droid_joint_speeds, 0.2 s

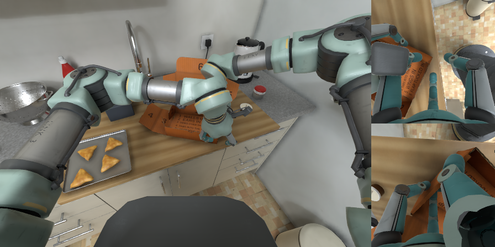R joints 109 17 -125 89 -98 86 133, 534 -135 68, -1 -17 -99, 9 98 -17, 4, tips 0 -14 145, 6 5 144, -6 4 143. L joints 90 6 -88 109 -136 94 -64, 436 -123 105, 25 -28 -93, -77 -64 -1, 52, tips 0 34 147, 30 -17 146, -29 -17 147. Torso joints 402. Base. Head 0 47. Camera 107 -1 527, 68 0 -73, 0 -100 0

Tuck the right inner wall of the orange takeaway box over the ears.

[0.01, 0.00, 0.00, 0.01, 0.00, 0.01, 0.01, 1.00, 0.000, 0.000, 0.000, -0.007, -0.004, -0.004, 0.008, -0.004, 0.002, -0.01, 0.00, -0.01, -0.01, 0.00, -0.01, 0.00, 0.64, 0.000, 0.000, 0.000, 0.000, 0.000, 0.000, 0.000, 0.000, 0.000, 0.000, 0.000, 0.000, 0.00, 0.00, 0.00]
